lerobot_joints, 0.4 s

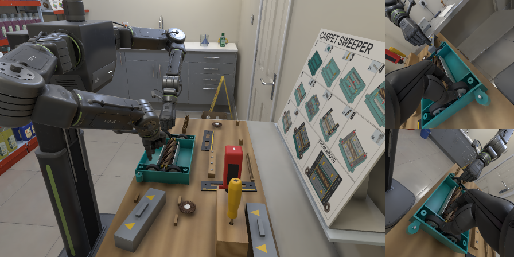R joints 93 75 -121 127 104 -40 -54, 339 -202 109, 0 0 -100, 1 100 0, 13, tips 13 21 104, 12 58 106, 5 36 62, -8 34 55, -17 33 50. L joints 87 38 -122 123 69 -26 0, 338 27 76, -1 -1 -100, 1 100 -1, 4, tips 13 -27 104, 13 -50 105, 6 -37 54, -8 -35 48, -18 -35 44. Torso joints 819. Base. Camera 531 -886 548, -8 89 -44, 100 9 1
{"right_j1.pos": 92.9, "right_j2.pos": 74.9, "right_j3.pos": -121.4, "right_j4.pos": 126.9, "right_j5.pos": 103.8, "right_j6.pos": -39.6, "right_j7.pos": -53.9, "right_grip.pos": 16, "right_thumb_x.pos": 12.6, "right_thumb_y.pos": 21.2, "right_thumb_z.pos": 104.4, "right_index_x.pos": 12.4, "right_index_y.pos": 57.9, "right_index_z.pos": 105.6, "right_middle_x.pos": 5.2, "right_middle_y.pos": 36.2, "right_middle_z.pos": 61.9, "right_ring_x.pos": -8.0, "right_ring_y.pos": 34.0, "right_ring_z.pos": 55.2, "right_little_x.pos": -17.4, "right_little_y.pos": 32.7, "right_little_z.pos": 50.2, "left_j1.pos": 87.5, "left_j2.pos": 38.4, "left_j3.pos": -122.2, "left_j4.pos": 123.1, "left_j5.pos": 68.6, "left_j6.pos": -26.0, "left_j7.pos": -0.1, "left_grip.pos": 5, "left_thumb_x.pos": 12.8, "left_thumb_y.pos": -27.3, "left_thumb_z.pos": 104.2, "left_index_x.pos": 13.1, "left_index_y.pos": -49.7, "left_index_z.pos": 105.4, "left_middle_x.pos": 5.9, "left_middle_y.pos": -37.5, "left_middle_z.pos": 53.9, "left_ring_x.pos": -8.1, "left_ring_y.pos": -35.1, "left_ring_z.pos": 48.4, "left_little_x.pos": -18.2, "left_little_y.pos": -35.0, "left_little_z.pos": 43.6, "t1.pos": 818.5, "forward.pos": 0.0, "left.pos": 0.0, "turn_left.pos": 0.0}

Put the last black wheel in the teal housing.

{"right_j1.pos": 92.9, "right_j2.pos": 74.9, "right_j3.pos": -121.4, "right_j4.pos": 127.0, "right_j5.pos": 103.8, "right_j6.pos": -39.6, "right_j7.pos": -53.9, "right_grip.pos": 16, "right_thumb_x.pos": 12.5, "right_thumb_y.pos": 21.1, "right_thumb_z.pos": 104.4, "right_index_x.pos": 12.4, "right_index_y.pos": 57.8, "right_index_z.pos": 105.1, "right_middle_x.pos": 5.1, "right_middle_y.pos": 36.4, "right_middle_z.pos": 62.2, "right_ring_x.pos": -8.0, "right_ring_y.pos": 34.0, "right_ring_z.pos": 54.7, "right_little_x.pos": -17.2, "right_little_y.pos": 32.7, "right_little_z.pos": 50.3, "left_j1.pos": 85.3, "left_j2.pos": 38.3, "left_j3.pos": -122.1, "left_j4.pos": 122.0, "left_j5.pos": 66.0, "left_j6.pos": -25.4, "left_j7.pos": 0.4, "left_grip.pos": 0, "left_thumb_x.pos": 13.5, "left_thumb_y.pos": -34.4, "left_thumb_z.pos": 102.8, "left_index_x.pos": 14.2, "left_index_y.pos": -42.2, "left_index_z.pos": 103.1, "left_middle_x.pos": 5.9, "left_middle_y.pos": -37.5, "left_middle_z.pos": 53.8, "left_ring_x.pos": -8.3, "left_ring_y.pos": -34.5, "left_ring_z.pos": 49.2, "left_little_x.pos": -17.9, "left_little_y.pos": -35.0, "left_little_z.pos": 43.5, "t1.pos": 818.6, "forward.pos": 0.0, "left.pos": 0.1, "turn_left.pos": 0.0}
